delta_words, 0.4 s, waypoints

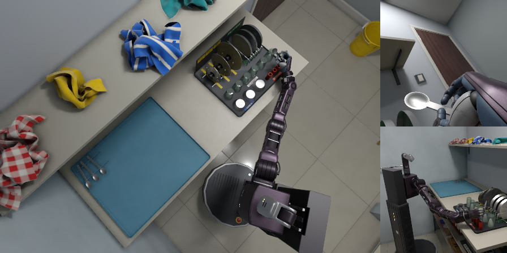R 508 1154 678, -74 -3 67, 60 -47 64, 1, tips 14 28 90, 16 47 91, 5 37 56, -8 33 50, -17 32 46. Base. Camera 1290, 0 98 21, 100 0 0

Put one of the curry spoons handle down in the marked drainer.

R right 2 down 5 near 2 tipnear 3 tipleft 3 close 1t500504498i501497498m500500500r500500500l500500500 B500500500
